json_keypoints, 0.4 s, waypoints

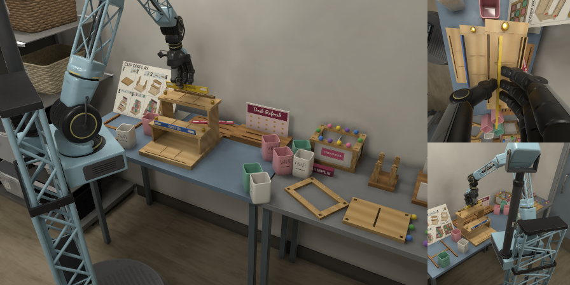R 610 291 309, 11 2 -99, 87 49 11, 0, tips 0 -13 175, 30 9 178, 0 10 178, -30 10 178. Base. Camera -137 -1249 1020, 43 74 -52, 85 -52 -3
{"arm": {"points": [596.9, 288.2, 428.5, 601.1, 286.2, 308.2, 618.4, 296.0, 310.3], "thumb": [0.0, -12.6, 175.1], "index": [30.3, 9.2, 177.7], "middle": [0.0, 9.6, 177.5], "ring": [-30.3, 9.8, 177.8]}, "base": [0.0, 0.0, 0.000]}

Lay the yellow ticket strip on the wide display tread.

{"arm": {"points": [587.2, 284.8, 399.7, 591.6, 282.9, 279.4, 608.9, 292.6, 281.5], "thumb": [0.0, 10.3, 162.9], "index": [30.3, -3.7, 172.1], "middle": [0.0, -2.9, 172.1], "ring": [-30.3, -2.6, 171.8]}, "base": [-0.1, 0.0, 0.000]}
